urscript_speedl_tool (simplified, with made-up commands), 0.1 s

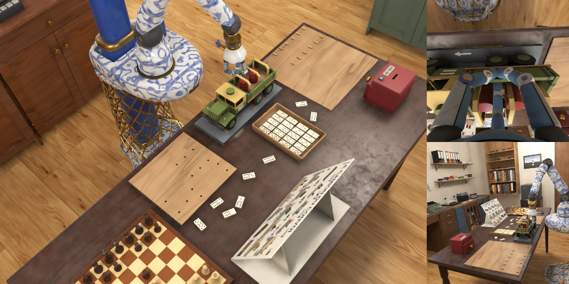R 16 1277 1290, 7 100 -2, 96 -6 27, 5, tips 0 -9 145, 6 2 145, -14 8 146. Base. Camera 1398, -5 80 60, 100 6 0

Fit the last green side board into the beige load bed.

speedl(in_tool([0.000, 0.000, 0.000, 0.00, 0.00, 0.00]), a=5)
rq_move(244)
set_thumb([0.000, 0.000, 0.000])
set_index([0.000, 0.000, 0.000])
set_middle([-0.005, 0.013, 0.003])
set_base([0.000, 0.000, 0.00])
